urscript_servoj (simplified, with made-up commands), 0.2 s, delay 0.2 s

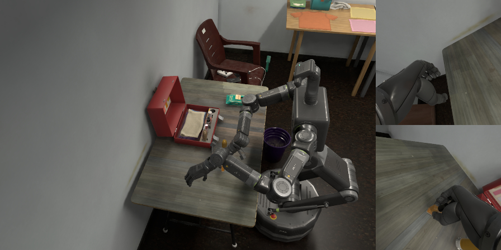R joints 77 -11 -91 78 36 -75 72, 455 218 770, 0 0 -100, 92 39 0, 12, tips 15 32 124, 21 59 125, 3 59 125, -13 53 122, -28 55 109. L joints 84 71 -62 92 66 -75 33, 553 469 952, 0 0 -100, -97 -26 0, 55, tips 15 -12 124, 21 -82 126, 4 -82 125, -13 -83 122, -28 -85 109. Torso joints 214. Base. Camera 335 1354 2257, 19 -68 -71, -97 -24 -4
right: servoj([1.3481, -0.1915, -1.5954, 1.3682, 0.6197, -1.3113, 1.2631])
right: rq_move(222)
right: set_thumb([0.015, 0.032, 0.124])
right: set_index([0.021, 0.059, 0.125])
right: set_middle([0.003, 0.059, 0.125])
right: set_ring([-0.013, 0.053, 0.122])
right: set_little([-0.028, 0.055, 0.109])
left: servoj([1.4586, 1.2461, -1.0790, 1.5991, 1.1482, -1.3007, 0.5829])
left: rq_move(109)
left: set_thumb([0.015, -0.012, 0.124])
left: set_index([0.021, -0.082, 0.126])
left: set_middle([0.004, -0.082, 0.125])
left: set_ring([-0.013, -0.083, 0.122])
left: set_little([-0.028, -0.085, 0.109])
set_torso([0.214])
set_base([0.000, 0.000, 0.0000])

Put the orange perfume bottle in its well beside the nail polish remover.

right: servoj([1.3583, -0.1906, -1.5834, 1.3787, 0.6287, -1.3260, 1.2589])
right: rq_move(255)
right: set_thumb([0.016, 0.045, 0.120])
right: set_index([0.021, 0.051, 0.123])
right: set_middle([0.004, 0.054, 0.124])
left: rq_move(108)
left: set_little([-0.028, -0.084, 0.109])
set_base([0.000, 0.000, -0.0003])
